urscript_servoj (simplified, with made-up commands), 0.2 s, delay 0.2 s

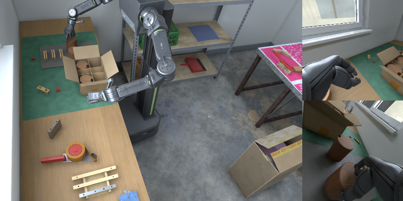R joints -6 55 -11 66 104 -49 -83, 381 -475 119, 0 0 -100, 73 68 0, 53, tips 14 -2 104, 17 35 53, 2 92 106, -9 32 50, -18 32 45. L joints 33 73 -54 89 125 -43 -23, 473 321 302, -19 -54 -82, -94 34 0, 7, tips 17 -29 105, 18 -49 105, 3 -49 105, -11 -50 102, -23 -57 92. Torso joints 925. Base. Camera 730 1180 1336, -39 -52 -76, -87 48 12
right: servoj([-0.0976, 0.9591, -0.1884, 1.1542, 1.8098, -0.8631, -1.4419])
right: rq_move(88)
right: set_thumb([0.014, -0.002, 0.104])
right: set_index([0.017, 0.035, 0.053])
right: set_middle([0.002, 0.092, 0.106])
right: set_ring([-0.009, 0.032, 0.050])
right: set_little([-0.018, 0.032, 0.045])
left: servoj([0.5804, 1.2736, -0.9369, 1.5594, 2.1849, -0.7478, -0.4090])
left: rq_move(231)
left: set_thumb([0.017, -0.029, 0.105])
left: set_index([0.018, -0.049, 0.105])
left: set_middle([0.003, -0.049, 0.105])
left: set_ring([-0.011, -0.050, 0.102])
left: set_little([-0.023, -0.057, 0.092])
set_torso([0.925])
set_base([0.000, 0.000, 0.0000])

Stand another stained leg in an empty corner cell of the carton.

right: servoj([-0.1500, 1.0119, -0.1627, 1.2390, 1.8180, -0.8520, -1.3801])
right: rq_move(138)
right: set_thumb([0.012, 0.015, 0.104])
right: set_index([0.017, 0.035, 0.054])
right: set_middle([0.003, 0.075, 0.108])
right: set_ring([-0.008, 0.031, 0.050])
right: set_little([-0.017, 0.031, 0.046])
left: servoj([0.5790, 1.2750, -0.9363, 1.5602, 2.1871, -0.7471, -0.4110])
left: rq_move(229)
set_base([0.000, 0.000, 0.0002])
